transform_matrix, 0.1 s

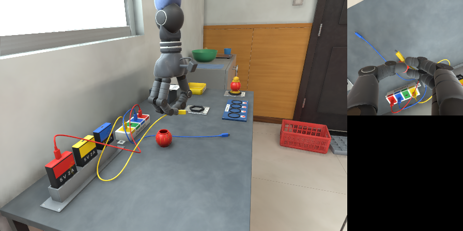R 660 -135 137, -4 8 -100, 45 89 5, 0, tips 0 -7 157, 15 9 159, -15 14 159. Base. Camera 456 441 397, 31 -86 -40, -95 -32 -3
matrix: -0.892 0.451 -0.035 0.660 0.447 0.891 0.075 -0.135 0.065 0.051 -0.997 0.137; gripper: 0.000; thumb: 0.000 -0.007 0.157; index: 0.015 0.009 0.159; middle: -0.015 0.014 0.159
base: 0.000 0.000 0.000

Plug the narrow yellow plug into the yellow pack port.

matrix: -0.952 0.303 -0.032 0.662 0.286 0.925 0.248 -0.132 0.105 0.227 -0.968 0.181; thumb: 0.000 -0.006 0.157; index: 0.015 0.006 0.159
